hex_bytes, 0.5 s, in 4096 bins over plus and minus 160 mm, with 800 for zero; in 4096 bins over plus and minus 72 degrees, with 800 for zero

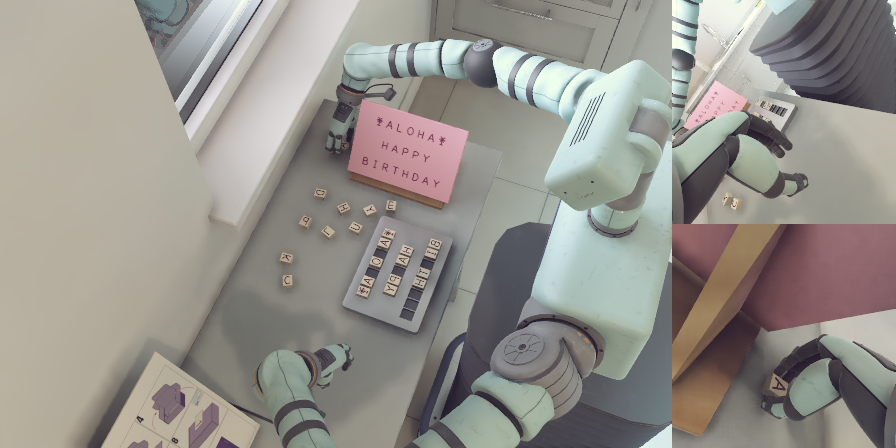R -63 1387 985, 0 100 0, -59 0 -81, 26, tips 13 19 104, 18 58 106, 3 59 105. L -77 1286 409, 0 100 0, -68 0 -73, 32, tips 13 -17 104, 18 -61 105, 3 -62 105. Base. Camera 1403, -5 87 49, 100 6 0

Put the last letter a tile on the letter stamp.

7FC80481C800800800F648067EE8028007DE8018007DF8038008008008008008009AC800800800800800800800800800800800800
